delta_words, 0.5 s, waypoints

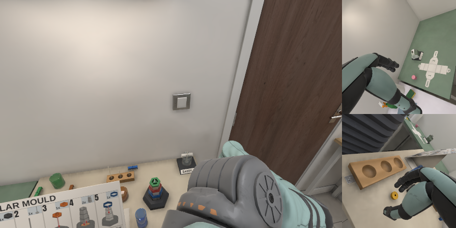R 162 660 401, 0 100 0, -86 0 -51, 43, tips 13 12 104, 20 67 105, 5 67 105. L -473 190 -399, 0 100 0, 92 0 -39, 81, tips 13 10 103, 18 -89 104, 3 -90 105. Base. Head -67 33. Camera 787, 0 55 83, 100 0 0

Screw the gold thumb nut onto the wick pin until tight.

R left 104 down 67 ccw 4 open 1t500500500i500500500m500500500 L left 1 tipaway 0 B500500500 E501500
